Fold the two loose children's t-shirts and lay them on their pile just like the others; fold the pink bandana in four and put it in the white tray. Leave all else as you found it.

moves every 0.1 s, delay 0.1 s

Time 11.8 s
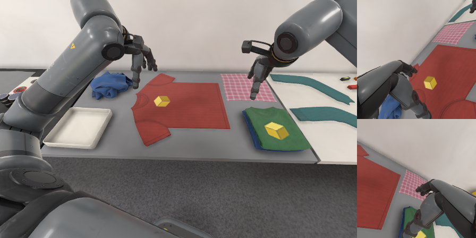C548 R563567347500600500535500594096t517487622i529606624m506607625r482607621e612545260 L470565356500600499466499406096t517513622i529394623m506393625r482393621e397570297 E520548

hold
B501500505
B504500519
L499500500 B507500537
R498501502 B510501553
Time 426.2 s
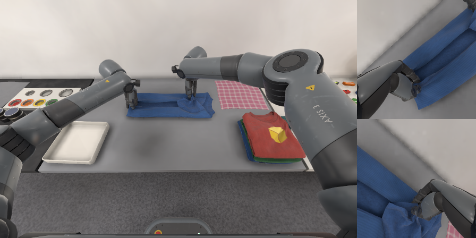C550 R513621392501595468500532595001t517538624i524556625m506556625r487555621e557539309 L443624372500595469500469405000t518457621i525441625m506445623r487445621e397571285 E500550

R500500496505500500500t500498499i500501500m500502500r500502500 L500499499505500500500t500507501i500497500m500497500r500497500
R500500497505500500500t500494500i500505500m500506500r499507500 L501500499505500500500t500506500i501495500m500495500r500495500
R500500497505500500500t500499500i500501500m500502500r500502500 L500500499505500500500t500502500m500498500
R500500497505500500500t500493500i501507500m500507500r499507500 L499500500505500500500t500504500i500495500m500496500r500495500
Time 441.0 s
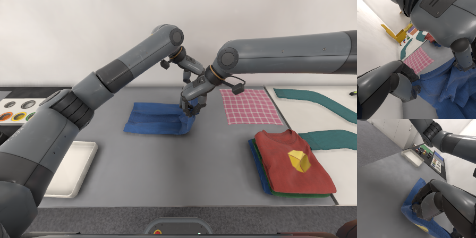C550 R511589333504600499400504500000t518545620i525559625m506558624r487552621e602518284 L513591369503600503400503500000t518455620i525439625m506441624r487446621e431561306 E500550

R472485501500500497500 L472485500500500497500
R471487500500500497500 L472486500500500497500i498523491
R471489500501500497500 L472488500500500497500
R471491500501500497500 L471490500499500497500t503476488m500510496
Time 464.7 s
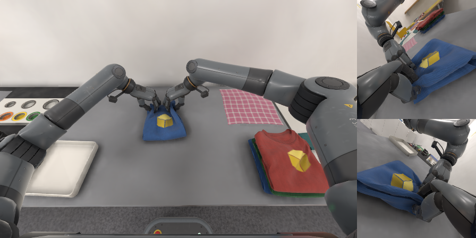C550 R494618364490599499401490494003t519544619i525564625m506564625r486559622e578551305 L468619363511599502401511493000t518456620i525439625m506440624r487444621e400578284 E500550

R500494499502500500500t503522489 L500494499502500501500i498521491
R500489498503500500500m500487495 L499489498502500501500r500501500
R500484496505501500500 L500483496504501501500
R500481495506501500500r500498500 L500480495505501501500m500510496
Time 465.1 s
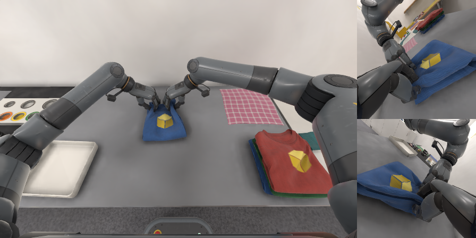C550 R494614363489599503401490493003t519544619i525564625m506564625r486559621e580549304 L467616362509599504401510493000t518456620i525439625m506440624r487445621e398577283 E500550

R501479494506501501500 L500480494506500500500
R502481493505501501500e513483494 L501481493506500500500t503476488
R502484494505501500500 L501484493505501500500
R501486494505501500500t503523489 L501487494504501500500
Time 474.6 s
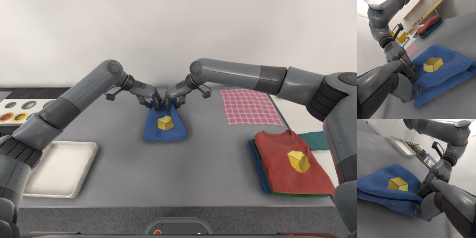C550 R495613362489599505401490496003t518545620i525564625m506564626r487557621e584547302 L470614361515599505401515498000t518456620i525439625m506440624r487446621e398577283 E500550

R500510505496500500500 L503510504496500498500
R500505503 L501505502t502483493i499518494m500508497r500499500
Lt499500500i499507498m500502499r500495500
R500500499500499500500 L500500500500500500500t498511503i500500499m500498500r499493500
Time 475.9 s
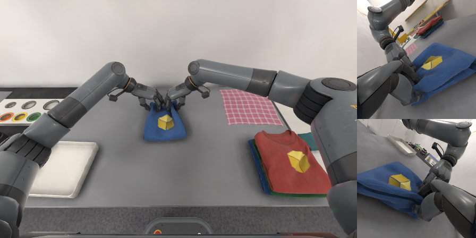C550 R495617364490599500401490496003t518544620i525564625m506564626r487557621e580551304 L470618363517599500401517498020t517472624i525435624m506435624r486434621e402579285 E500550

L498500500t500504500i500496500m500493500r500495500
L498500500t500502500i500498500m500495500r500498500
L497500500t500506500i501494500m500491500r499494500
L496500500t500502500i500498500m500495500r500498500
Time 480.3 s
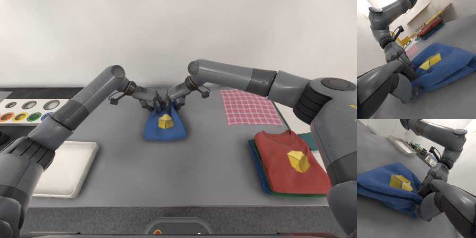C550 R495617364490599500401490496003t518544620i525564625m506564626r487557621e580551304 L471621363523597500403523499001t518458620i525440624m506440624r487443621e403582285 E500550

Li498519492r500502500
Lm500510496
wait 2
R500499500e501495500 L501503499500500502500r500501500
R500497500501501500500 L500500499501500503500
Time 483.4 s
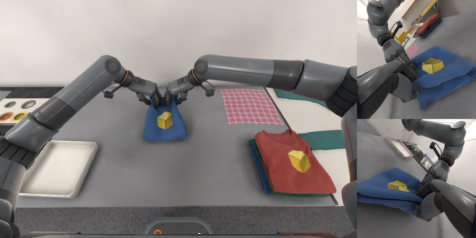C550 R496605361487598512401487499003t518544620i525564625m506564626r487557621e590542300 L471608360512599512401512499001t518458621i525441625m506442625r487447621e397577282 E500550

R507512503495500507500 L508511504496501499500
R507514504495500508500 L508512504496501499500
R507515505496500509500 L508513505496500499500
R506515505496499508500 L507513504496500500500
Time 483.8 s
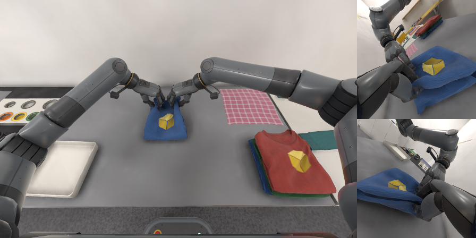C550 R499610362477597506403477500003t518545620i525564625m506564626r487557621e591550299 L474612361513599506401513500001t518458621i525441625m506442625r487447621e401578285 E500550

R504514505496499508500 L505512503497501500500
R502509503497499505500 L503507502498501500500t502479491i499517494m500509496r500499500
R501503501499500502500 L501503501t500496498i499506497m500503498r500495500
R500499500500500501500 Lt499507502i500499500m500498500r499492500
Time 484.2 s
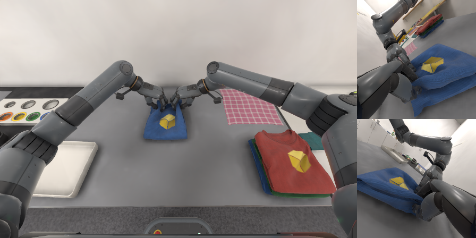C550 R500616364466594500406466500003t518545620i525564625m506564626r487557621e590558298 L476617363514599500401514500001t518458621i525441625m506442625r487447621e405579287 E500550

Lt499509502
Lt499509502i500498500m500498500
Lt500507501i500497500m500498500r500497500
Li500496500m500497500r500497500
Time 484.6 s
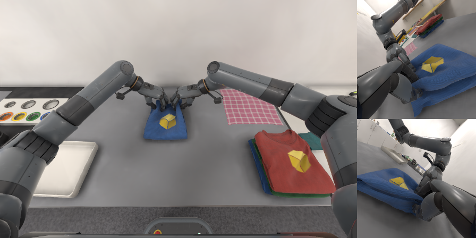C550 R500615364466594500406466500003t518545620i525564625m506564626r487557621e590559298 L476617363514599500401514500010t517466623i525440625m506440625r486440621e405579288 E500550

R500500500 L499500500t500502500
Li500499500
Lt500501500i500498500m500498500r500498500
Lt500503500i500497500m500497500r500497500
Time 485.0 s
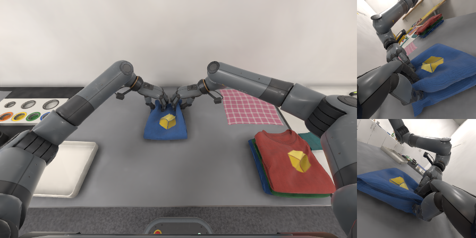C550 R500615364466594500406466500003t518545620i525564625m506564626r487557621e590559298 L476617363514599500401514500017t517470624i525437625m506437625r486437621e405579288 E500550

L499500500t500502500i500498500
L498500500t500505500i500495500m500495500r500495500
L498500500t500502500i500498500m500498500r500498500
L498500500t500506500i501494500m500494500r499494500
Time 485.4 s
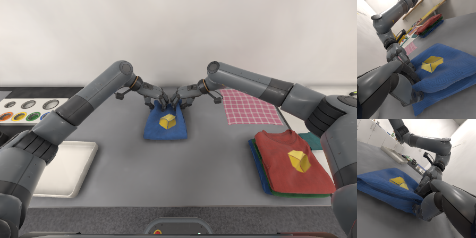C550 R500615364466594500406466500003t518545620i525564625m506564626r487557621e590559298 L476617363514599500401514500024t517474624i525433625m506432625r486432621e405579287 E500550

L497500500t500502500i500498500m500499500r500498500
L496500499t500507500i501494500m500494500r499493500
L496500499t500502500i500499500m500499500r500499500
L495500500t500507500i501494500m500493500r499494500
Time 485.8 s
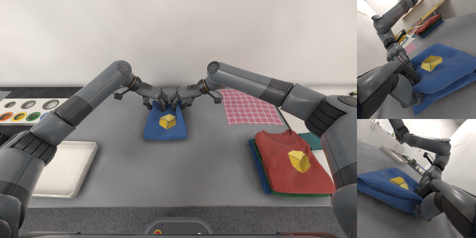C550 R500616364466594500406466500003t518545620i525564625m506564626r487557621e590559298 L474617363514599500401514500033t517478624i526428625m506428625r485427621e404579287 E500550

L495500500t500502500i500499500m500499500r500499499
L495500500t500507500i501494500m500494500r499494499
L495500500t500501500i500499500m500499500r500499500
L495500500t500506500i501494500m500494500r500495500
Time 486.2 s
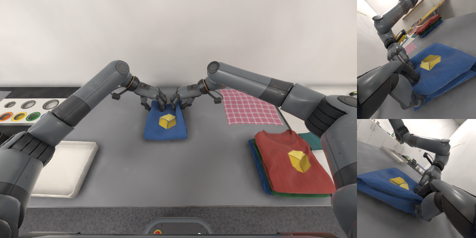C550 R500616364466594500406466500003t518545620i525564625m506564626r487557621e590559298 L472617363514599501401514500043t517483624i526424625m506423625r485423621e404579286 E500550

Lt500504500
hold
Li500499500
Lr500499500
L499499500
hold
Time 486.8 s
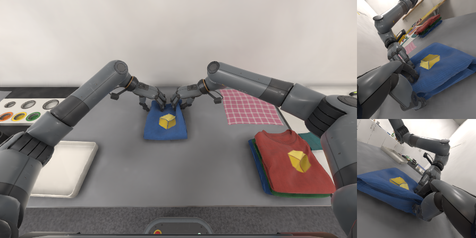C550 R500616364466594500406466500003t518545620i525564625m506564626r487557621e590559298 L471617363514599500401514500052t516487624i527419625m506419625r484419621e403579286 E500550

L500500500
hold
Lt500502500i500498500m500498500r500498500
L499502500
L498504500t500503500i500497500m500497500r500497500
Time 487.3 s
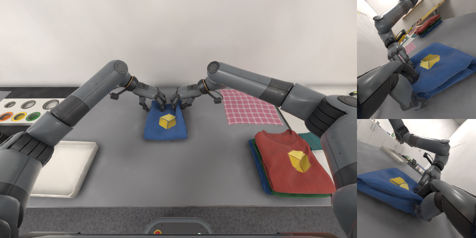C550 R500616364466594500406466500003t518545620i525564625m506564626r487557621e590559298 L471617363514599500401514500053t516488624i527418625m506418625r484418621e403579286 E500550

L498506499t500503500i500497500r500497500
L498506499
L499507500
L500508500
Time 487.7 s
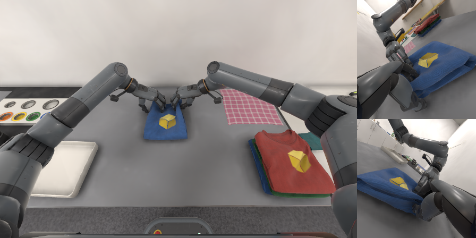C550 R500615364466594500406466500003t518545620i525564625m506564626r487557621e590559298 L470620363514599501401514500059t517491624i527415625m506416625r484415621e403580286 E500550

L500509500t500501500
L500508500t500498500i500502500m500502500r500503500
L500507500t501494500i500503500m500502499r501507500
L501506500t501486499i499507500m500504499
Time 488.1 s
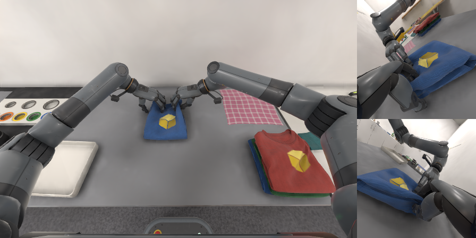C550 R500615364466594500406466500003t518545620i525564625m506564626r487557621e589559299 L470620363513599501401513500058t517491623i527416625m506416625r484416621e403580286 E500550

L502505500t502474497i499513499m500507499
L503505500t502473496i499514499m500508499r500503500
L503504500t502473493i499518497m500511498r500505500
L502502500t499512502i500499500m500501501r500503500
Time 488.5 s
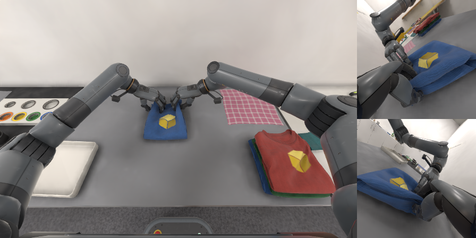C550 R500615364466594500406466500003t518545620i525564625m506564626r487557621e589559298 L471620363513599500401513500025t518467621i526426624m506424624r485422621e404580286 E500550

L501503500t498511503i500500501m500499501r500505500
L501504500t499510503i500500501m500498501r501506500
L502504500t500502501i500502500m500501500r500504500
L503505500t500504501i500502500m500503500
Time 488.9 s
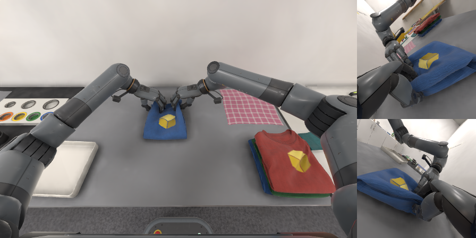C550 R500615364466594500406466500003t518545620i525564625m506564626r487557621e590559298 L472620363514599501401514500029t517473622i526428625m506425624r485429621e404580286 E500550

L503505500i500502500m500504500
L503505500t500495499i500503499m500501500r500503500
L503505500t501481495i499510498m500504499
L503505500t503468489i499517495m500507498
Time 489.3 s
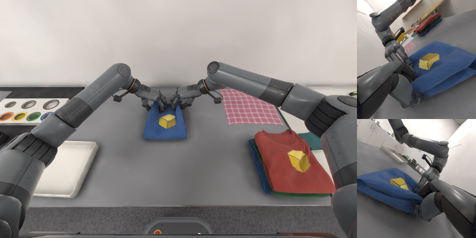C550 R500615364466594500406466500003t518545620i525564625m506564626r487557621e590559298 L473620363514599501401514500027t517473623i526431624m506429624r485431621e405580287 E500550

L502504500t503471488i499518495m500508498r500502500
L501504500t503480491i499517495m500507498r500503500
L501505500m500507498r500504500
L502505500t503482492i499518495m500507498
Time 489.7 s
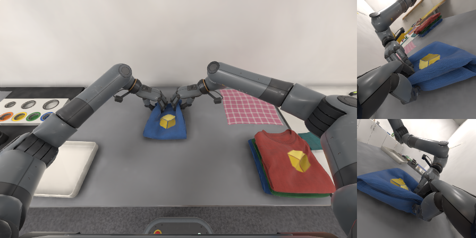C550 R500615364466594500406466500003t518545620i525564625m506564626r487557621e590559298 L474620363514599501401514500006t518457618i525435623m506433623r486434621e405580287 E500550

L502505500t503481491m500508498r500503500
L503505500i498519494r500503500
Lt503480491m500508498
L502505500t503479490i498519493r500502500
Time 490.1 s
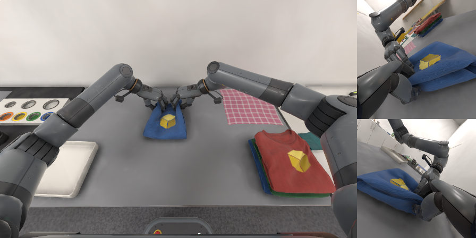C550 R500615364466594500406466500003t518545620i525564625m506564626r487557621e590559298 L475620363514599501401514500005t517457619i525436624m506435623r486437621e405581287 E500550

L503505500i498519493m500508497r500502500
Lt503478489i498520493m500509497r500502500
hold
L501505499
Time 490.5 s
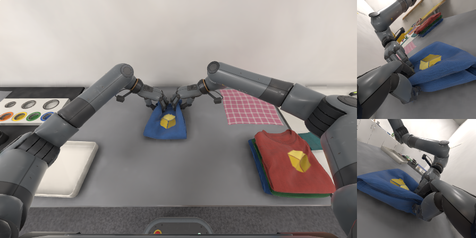C550 R500615364466594500406466500003t518545620i525564625m506564626r487557621e590559298 L476620363514599501401514500005t517457619i525436624m506435624r486439621e406581287 E500550

Lr500502500
Lt504477489
hold
hold
Lm500509497
Li498521493
hold
Lt504476488i498521492
Li498521492r500502499
hold
hold
hold
Lm500509497
hold
hold
Lt504475488i498522492m500509496
hold
hold
Lt504474487i498522491m500510496r500502500
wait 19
R500499500500500499500 L500503500500500500500
R500498500501500497500 L500500499500500499500
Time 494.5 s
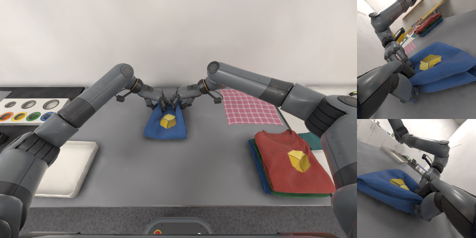C550 R500615364466594500406466500003t518545620i525564625m506564626r487557621e590559298 L476620363514599501401514500005t517458621i525437625m506437624r486442621e406581287 E500550

R500496499502501496500e502486502 L499496499501500498500
R499493498503501494500e502483502 L499490499502500498500
R499490497503501493500e501481502 L498485498503499497500
R498488496504501492500e503480500 L498482497503499496500
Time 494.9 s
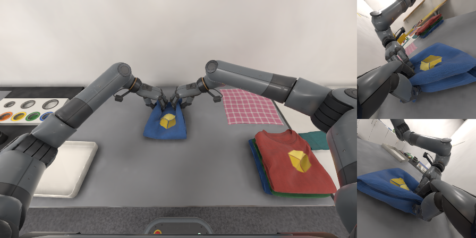C550 R500614363472596503404472500003t518545620i525564625m506564626r487557621e590554298 L475618363517599502401517500004t517458621i525437625m506437624r486442621e404580286 E500550

R499487494505501495500e506482498 L498482496504499497500
R499486493505501498500e509487495 L499482495505499499500i498523491
R500484493505501500500e510487494 L499482493506499500500
R499483492506501501500 L499483491506499500500
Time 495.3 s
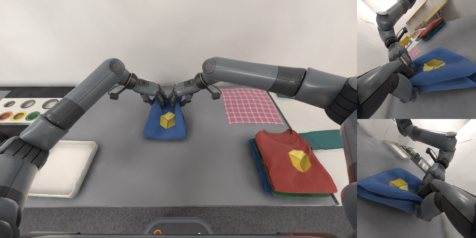C550 R500608361480597509402479500003t518545620i525564625m506564626r487557621e593546298 L475610361520598509402520500004t517458621i525436625m506437624r486442621e400580283 E500550

R499484492505501500500 L499486491505500500500r500502500
R499487493504501500500 L499488493504500500500
R500490495503501500500 L499492495502499500500
R500493496 L500494496502499500500
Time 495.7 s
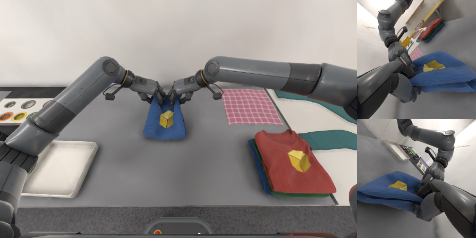C550 R499601358479596517402479500003t518545620i525564625m506564626r487557621e597541295 L475604358520597517402520500004t517458621i525436625m506437624r486442622e396579279 E500550

R500495498501500500500
L500499499
hold
hold
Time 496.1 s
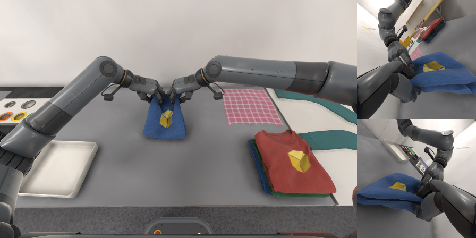C550 R499599357480596519402479500003t518545620i525564625m506564626r487557621e598539294 L474602357520596519402520500004t517458621i525436625m506437624r487442622e395579278 E500550

hold
R499497497501500500500 L499496497501500500500
R499493493502500500500 L499491493502500500500
R499488489504501500500 L499487489504499500500
R499484487505501500500 L499483486505499499500
